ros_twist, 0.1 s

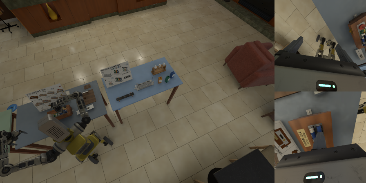R 447 -114 125, 0 0 -100, -88 47 0, 0. L 400 300 335, 0 0 -100, 20 -98 0, 110. Base. Camera -641 -262 1642, 30 -38 -87, -79 -61 -1

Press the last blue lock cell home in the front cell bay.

right_twist: {linear: {x: 0.000, y: 0.000, z: 0.000}, angular: {x: 0.00, y: 0.00, z: 0.00}}
right_gripper: {position: 0.000}
left_twist: {linear: {x: 0.000, y: 0.000, z: 0.000}, angular: {x: 0.00, y: 0.00, z: 0.00}}
left_gripper: {position: 0.110}
cmd_vel: {linear: {x: 0.000, y: 0.000}, angular: {z: 0.00}}
